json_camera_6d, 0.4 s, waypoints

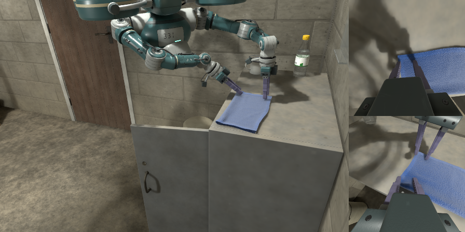R 309 -123 1208, 78 56 26, -6 49 -87, 33. L 418 -100 1156, 12 88 46, -47 46 -75, 33. Camera 1435, -7 -87 -49
{"right": {"position": [0.309, -0.123, 1.208], "rotation": [0.618, -0.664, -0.420, -0.062, 0.492, -0.868], "gripper": 0.033}, "left": {"position": [0.418, -0.100, 1.156], "rotation": [0.875, 0.122, -0.468, -0.468, 0.460, -0.755], "gripper": 0.033}}

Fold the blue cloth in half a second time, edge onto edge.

{"right": {"position": [0.307, -0.108, 1.216], "rotation": [0.617, -0.665, -0.422, -0.061, 0.494, -0.868], "gripper": 0.033}, "left": {"position": [0.419, -0.087, 1.163], "rotation": [0.877, 0.116, -0.465, -0.463, 0.461, -0.757], "gripper": 0.034}}
